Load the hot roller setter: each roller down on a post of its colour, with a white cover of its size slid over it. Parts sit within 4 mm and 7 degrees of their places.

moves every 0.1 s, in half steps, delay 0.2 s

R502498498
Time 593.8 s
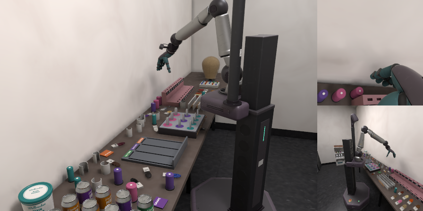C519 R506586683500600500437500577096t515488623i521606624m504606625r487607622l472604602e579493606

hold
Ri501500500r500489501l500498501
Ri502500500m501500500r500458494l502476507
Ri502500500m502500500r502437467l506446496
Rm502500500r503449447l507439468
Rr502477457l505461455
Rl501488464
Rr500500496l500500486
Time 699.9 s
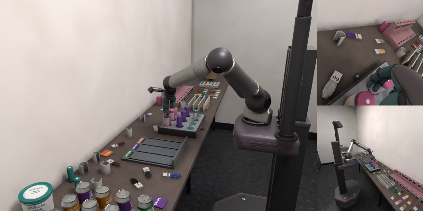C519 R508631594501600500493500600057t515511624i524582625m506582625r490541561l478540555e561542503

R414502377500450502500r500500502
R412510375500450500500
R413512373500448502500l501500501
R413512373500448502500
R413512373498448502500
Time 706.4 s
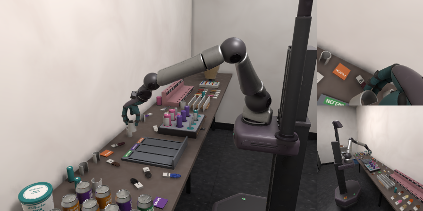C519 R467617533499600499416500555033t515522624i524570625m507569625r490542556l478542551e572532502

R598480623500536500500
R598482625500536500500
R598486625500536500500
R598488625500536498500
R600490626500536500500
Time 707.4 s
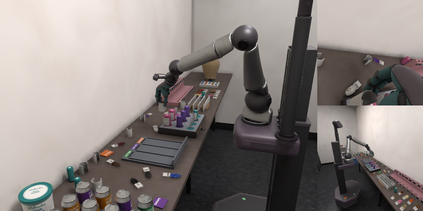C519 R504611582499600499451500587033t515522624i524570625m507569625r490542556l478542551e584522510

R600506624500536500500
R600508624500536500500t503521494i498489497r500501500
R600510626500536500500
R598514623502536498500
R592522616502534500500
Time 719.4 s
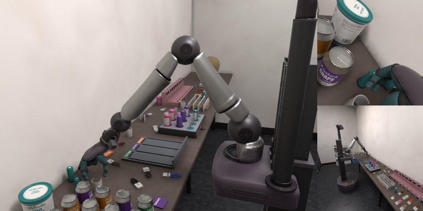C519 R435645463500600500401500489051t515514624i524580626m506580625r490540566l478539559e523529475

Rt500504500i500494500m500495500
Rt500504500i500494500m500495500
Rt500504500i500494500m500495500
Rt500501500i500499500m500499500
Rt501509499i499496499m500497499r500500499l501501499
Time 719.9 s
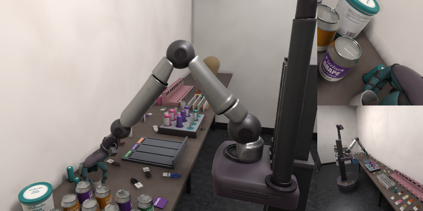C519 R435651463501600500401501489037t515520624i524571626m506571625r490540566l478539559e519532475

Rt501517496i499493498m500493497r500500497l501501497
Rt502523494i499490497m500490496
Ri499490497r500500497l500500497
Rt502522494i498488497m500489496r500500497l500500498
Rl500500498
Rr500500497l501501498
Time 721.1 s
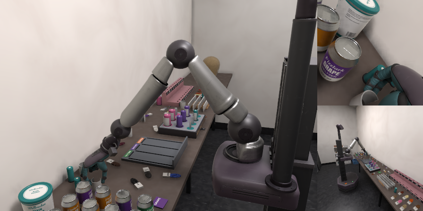C519 R435651463501600500401501489033t515522624i524569625m507570625r491540558l479541552e519532475

R516422522500518500500
R532406542500530500500r500502499
R551406568500540500500
R567416590500546500500
R577434607500548500500
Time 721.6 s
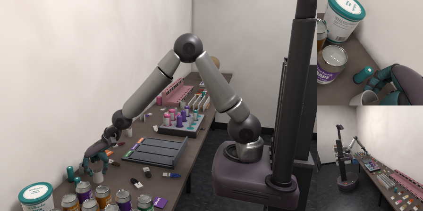C519 R437640467501600500400501498033t515522624i524569625m507570625r490542556l478542551e525526471

R584448614500548500500
R589460619500548500500
R590470622500548500500
R590476622500548500500
R590480624500548500500
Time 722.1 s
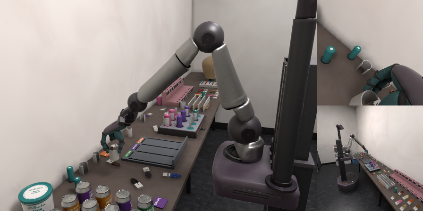C519 R452628487500600499405501530033t515522624i524569625m507570625r490543556l478542551e541517465

R590482624500548500500
R592482624500548498500
R592484624500548498500
R592484624500548498500
R592484624500548500500
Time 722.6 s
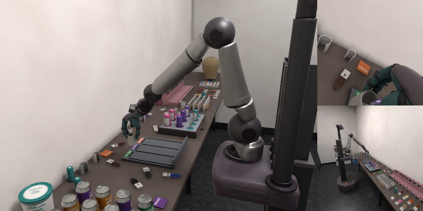C519 R469624511500600499419501559033t515522624i524569625m507570625r490543556l478542551e549514463

R592484624502548500500
R592484622502548500500
R592484622502548498500
R592484622500548498500
R590484624500548498500
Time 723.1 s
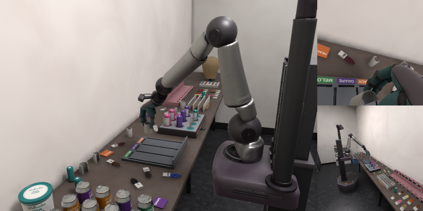C519 R486622535500600499442501581033t515522624i524569625m507570625r490543556l478542551e551514464

R590484624500548500500
R590484624500548500500
R590484622500548500500
R592482622502548500500
R592484622502548498500
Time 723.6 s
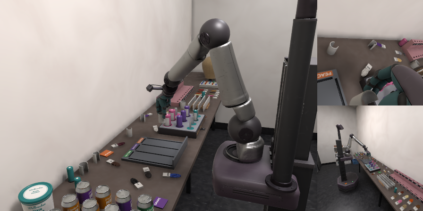C519 R503619559500600498471501596033t515522624i524569625m507570625r490543556l478542551e546516469

R591486620502548498500e445534554
R584496612500546500500e444538560
R575508600500542500500
R556522573500532500500
R537530547502524500500
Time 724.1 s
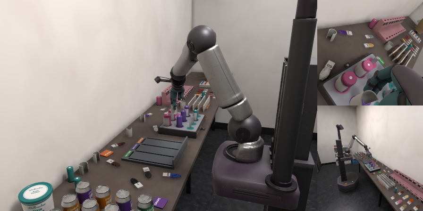C519 R520617582500600499502501600033t515522624i524569625m507570625r490543556l478542551e537521478

R520524523
hold
R503504503
hold
hold
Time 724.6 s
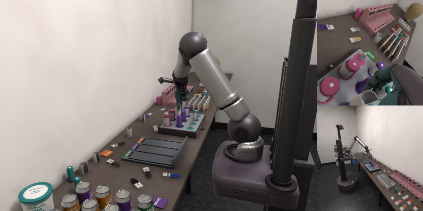C519 R526621591499600499515501599033t515522624i524569625m507570625r490543556l478542551e531526486

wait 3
R500500498
hold
hold
R503510497500506498500
R503520495498512498500
R503532495
R503540497
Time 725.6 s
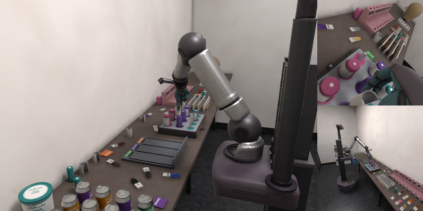C519 R526622590500600499517501599033t515522624i524569625m507570625r490543556l478542551e530527486

R505544497
R502546498
R500548498
R500550498
R500550498
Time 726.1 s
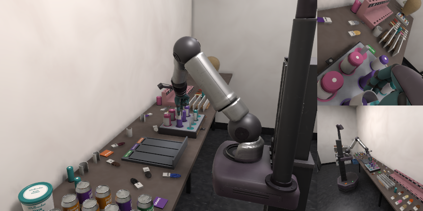C519 R526629590501600499521501598033t515522624i524569625m507570625r490543556l478542551e525530488

R501550496
R503548497
R503544497
R502532498
hold
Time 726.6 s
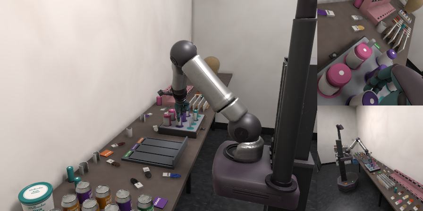C519 R526638590501600499521501598033t515522624i524569625m507570625r490543556l478542551e523534491

R501512496500500500500
hold
Rt503522495m499490498
hold
R503510497t502517496i499492498m499492498
R503504497t501506499i499497499m500497499
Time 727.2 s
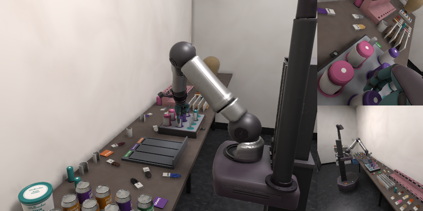C519 R526640590500600499521500598032t515522624i524569625m506569625r490543556l478542551e522535492

R503500497t500499500i500501500m501501500
R503498497t500497500i500503500m501503500
R503494497t500495500i500505500m501505500
R503474497t499493500i500509500m500507500r500500503l500498504
R500450498500498500500t500496500i499507500r500499504l500499503
R495426495500490500500i499504500r500498507l501498506
R486412489500480498500t500502500i499499500m500499500r500498508l501499506
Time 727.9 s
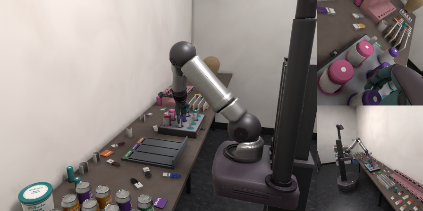C519 R526640590501600499521501598044t515516624i524575625m507575625r490543556l478541551e522535492

R473414474499466496500t500508500i500497500m500497500r500499505
R457424460499456494500t500505500i500496500m500496500r500500503
R446438447499450494500t500506500
R437450441501448494500t501512498i500493500m500493499r500500498l500500498
R433458439501448494500t500502500i500499500m500498500r500499500l500499500
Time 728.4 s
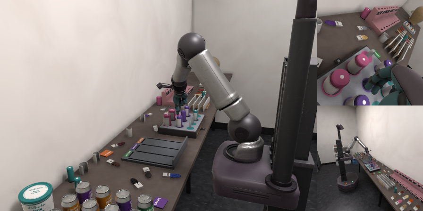C519 R523625587503600499506501600041t515520624i524576625m507576625r490540565l479539559e531526485

R432462436501446494500t499496500m500501500r500500501l500500501
R430464436501446494500
R430468434501446494500
R428470433501448494500
R428472433503448495500
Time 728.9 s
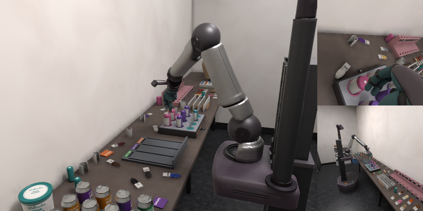C519 R510616575507600501471501596038t515521624i524574625m507574625r490540566l479539560e542518478

R429474432503448495500
R429476432503446495500
R429480432503446497500
R429482432505446497500
R429484432505448497500
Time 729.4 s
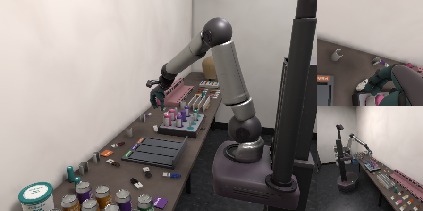C519 R496611562510599507440501580040t515520624i524574625m507574625r490540566l479539560e550515474

R429486432505448497500
R427488431505448497500
R427490431505446497500
R427494431506446499500
R429496430506446499500
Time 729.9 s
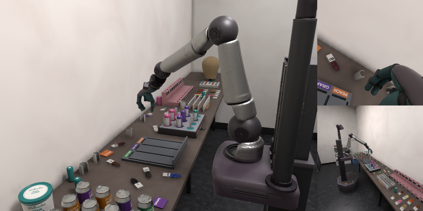C519 R482608549509599513416501554040t515520624i524574625m507574625r490540566l479539560e554514474

R429500430506446499500
R429502430506446499500
R429504432506448499500
R429506432506448501500
R429508432506448501500
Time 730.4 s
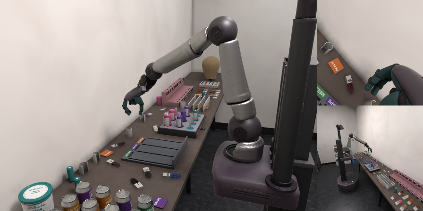C519 R467608536505598521402501520040t515520624i524574625m507574625r490540566l479539560e554514477

R431510432506446501500
R431512432505446503500
R430516434505446503500
R430518434505448503500
R430520434505448503500
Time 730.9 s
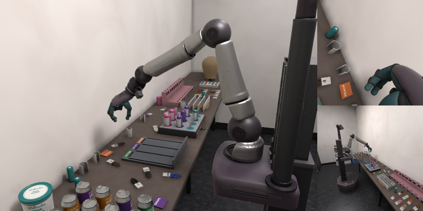C519 R453609523497597525401501485040t515520624i524574625m507574625r490540566l479539560e550516482

R432522434507448506500
R432524434507446506500
R434526435505446505500
R434528437505446505500
R434530437505448505500
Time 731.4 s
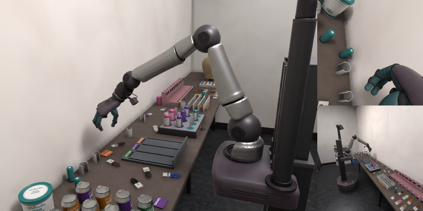C519 R439614510485595526413500451040t515520624i524574625m507574625r490540566l479539560e543521490

R434532437505448507500
R434534437505446507500e436558533
R435536439503446507500
R435538439503446507500
R437540441503448507500
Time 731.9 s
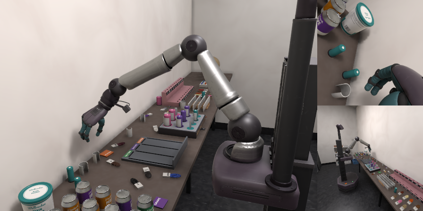C519 R425620498474594522435500424040t515520624i524574625m507574625r490540566l479539560e532531498

R437542441503448507500
R440546444503448507500
R445550449503450507500
R454550457501454506500
R469546471501464506500
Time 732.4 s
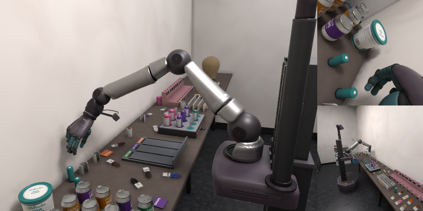C519 R412627486463592513466500406040t515520624i524574625m507574625r490540566l479539560e518545502

R483538482499474506500
R493524492499484504500
hold
hold
hold
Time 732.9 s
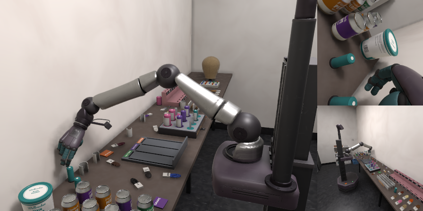C519 R405636479458591504490499401040t515520624i524574625m507574625r490540566l479539560e509558503

hold
R502514500
R500530502502500500500
R500546502
R500552502t500504500i500496500m500495500
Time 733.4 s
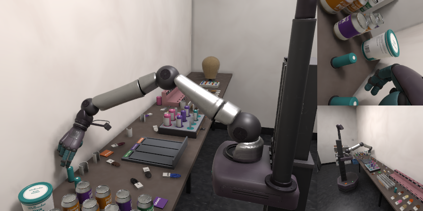C519 R405637479458591503491499400040t515520624i524574625m507574625r490540566l479539560e508559503

R502546500
R502538500i500496500
R502524500t500503500i500496500m500495500
R502512500t500503500i500496500
Ri500496500m500495500
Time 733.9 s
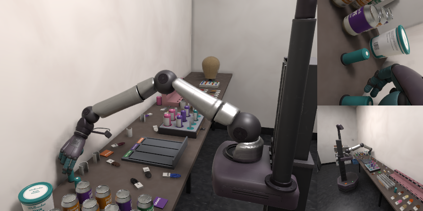C519 R404646479458591504491500400031t515524624i523570625m507569625r490540566l479539560e506563504

Rt500503500i500496500m500495500
Rt500503500i500496500m500495500
Rt500503500i500496500m500495500
Rt500499500i500495500m499500500
Rt501504499i500499499m500498499r500500499l500500499
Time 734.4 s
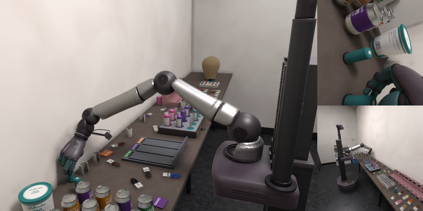C519 R404648479458591504491500400022t515527624i524564625m507562625r490540566l479539560e506564505

Rt501511498i499497499m500496498r500500497l500500497
Rt501514497m500495498l501500497
Rt501509498m500496498r500500497
Rt501509498i500494498m499494498r500500497l501501498
Rr500500497l501500498
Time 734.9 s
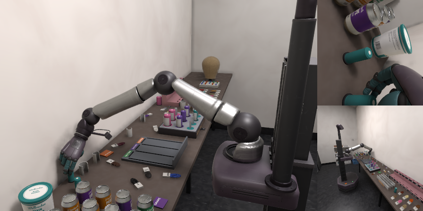C519 R404648479458591504491500400019t515529624i523564625m506561625r490540564l479539557e506564505

R502498502r500500497l500500498
Rt501510497i499495499r500500497l500500498
Rl500500498
Rr500501497l500501498
Rt500510498l500501498
hold
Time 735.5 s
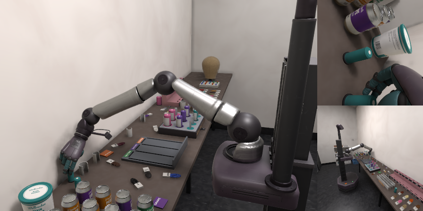C519 R404648480458591504491500400019t515528624i524563625m506561625r490540559l479540554e506564505

Rr499501499l500501499
R504486501
R504464501500504500500
R512434509500510500500r500501499
R530406521500522500500
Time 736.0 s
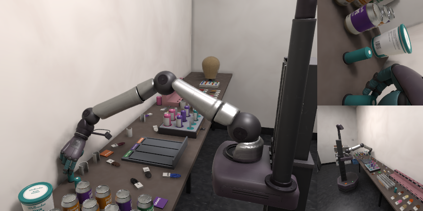C519 R404647480458591504491500400019t515528624i524563625m506561625r490542557l478541551e506564505

R552396542500530500500
R575398559500536500500
R593410573500540500500e605388504
R605424582500542500500t500513496i499494498m500494497
R612436587500542500500i499493498m500493497
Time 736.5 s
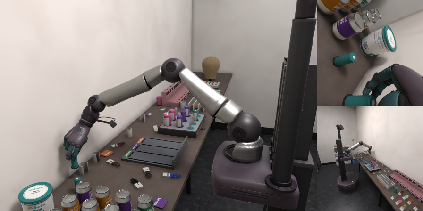C519 R410632485459591510478500403019t515528624i524563625m506561625r490542556l478541551e516550505

R618446591500542500500t501515496i499492498m500492497
R617454593500542500500t501514496
R619460593500542498500
R619464595500542498500
R621468595500542498500
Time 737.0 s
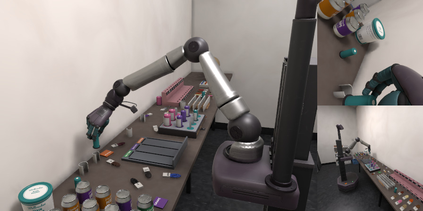C519 R431619502463590521451500413018t515529624i524562625m506561625r490542556l478541551e539531505

R621472595500542500500
R621476594500542500500
R621478595500542500500
R621482595500542500500
R620484597500542500500
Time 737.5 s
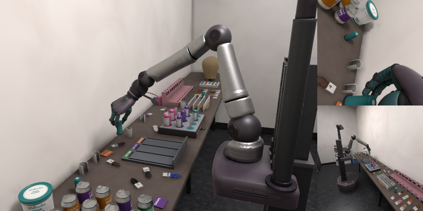C519 R454613521470590530429500430018t515529624i524562625m506561625r490542556l478541551e558521500

R621488595500542500500
R620490597500542498500
R623492596500542498500
R623494596500542498500
R620496597500542500500
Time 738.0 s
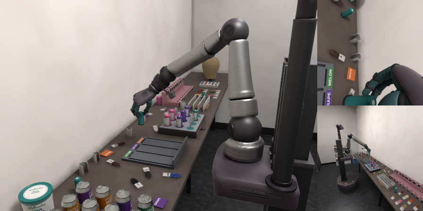C519 R478610540480591537412500452018t515529624i524562625m506561625r490542556l478541551e570516492

R620498597500542500500
R620500597500542500500
R620502597500542500500
R622504598500542500500
R620506597500542500500
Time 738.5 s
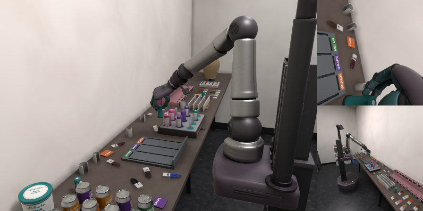C519 R501610560491591541402500479018t515529624i524562625m506561625r490542556l478541551e576514488

R622508598500542498500
R620510597502542498500
R620512597502542498500
R615518592500540500500
R606526586500538500500
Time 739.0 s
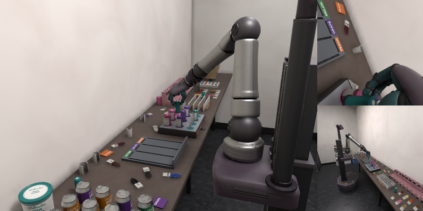C519 R525611579503591542400500507018t515529624i524562625m506561625r490542556l478541551e579515491

R585536569500532500500
R559542548500526498500
R533536528
R516524512502510498500
hold
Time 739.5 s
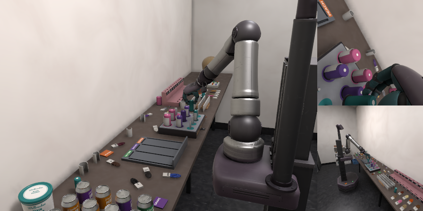C519 R544617595513591540405500530018t515529624i524562625m506561625r490542556l478541551e582519499

hold
hold
hold
hold
hold
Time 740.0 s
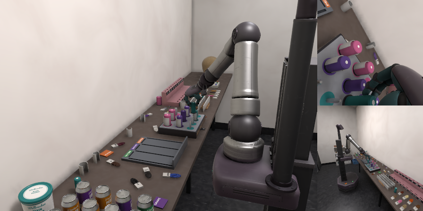C519 R546620597515590540406500534018t515529624i524562625m506561625r490542556l478541551e582520501

R498498498
hold
R499498496
hold
hold
Rt502514496i498492497
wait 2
R500512500497500505500e499506514
